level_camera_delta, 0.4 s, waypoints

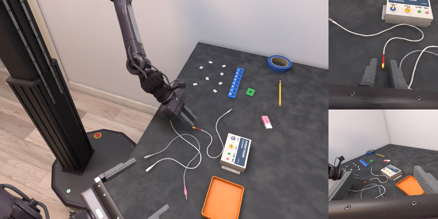R -40 474 221, 78 7 62, 60 17 -78, 110. L 98 667 564, 68 68 -27, -37 0 -93, 22. Camera 706, 0 73 68, 100 0 0

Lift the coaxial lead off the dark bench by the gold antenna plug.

R500500500500500500500 L509527496500500500500
